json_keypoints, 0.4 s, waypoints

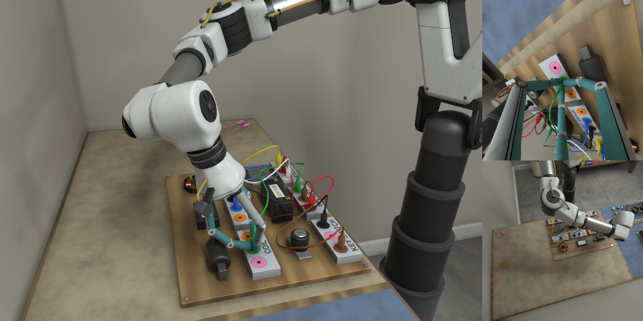R 481 -64 33, -35 9 -93, 20 -97 -16, 6, tips 0 -9 198, 5 5 197, -11 4 199. Base. Camera 785 384 474, -48 -76 -44, -85 53 0
{"arm": {"points": [523.2, -74.3, 144.8, 478.7, -51.4, 35.0, 483.9, -76.6, 30.7], "thumb": [0.0, -9.2, 198.0], "index": [5.4, 4.7, 197.2], "middle": [-11.5, 3.5, 198.9]}, "base": [0.0, 0.0, 0.000]}

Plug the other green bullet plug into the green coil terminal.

{"arm": {"points": [521.8, -74.5, 145.7, 477.6, -54.8, 35.4, 481.6, -74.1, 32.2], "thumb": [0.0, -14.1, 197.0], "index": [9.6, 7.8, 196.3], "middle": [-16.3, 6.8, 198.0]}, "base": [0.2, 0.0, 0.000]}
